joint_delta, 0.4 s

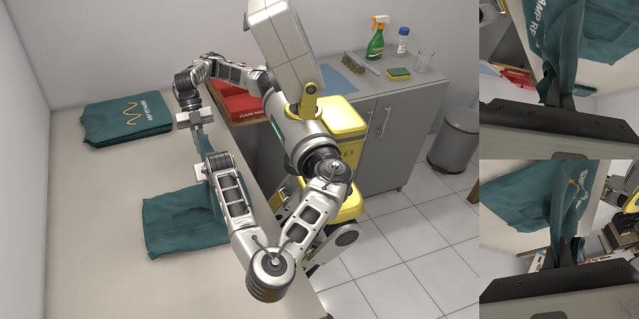R joints 73 61 -57 130 112 -73 -23, 316 -96 986, -5 64 -77, -100 -3 4, 5. L joints 91 46 -81 133 99 -54 0, 304 -2 975, 0 -67 -74, 100 4 -3, 3. Torso joints 336. Base. Camera 420 778 1748, -18 -71 -68, -97 25 -1

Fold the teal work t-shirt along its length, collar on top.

R494486493477492499488501 L487555515505538487439497 B500500500
